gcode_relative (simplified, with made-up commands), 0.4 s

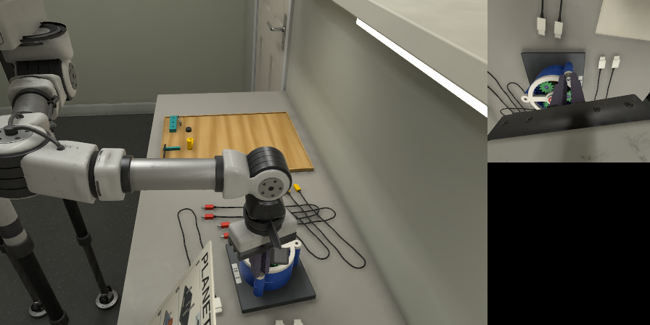R 678 -392 92, 0 -1 -100, -94 -34 0, 9. Base. Camera 586 -802 641, 11 80 -59, 99 -12 2

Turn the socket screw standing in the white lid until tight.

G91 G1 X0.4 Y0.0 Z-0.1 A0.4 B0.0 C-13.4 S23.6
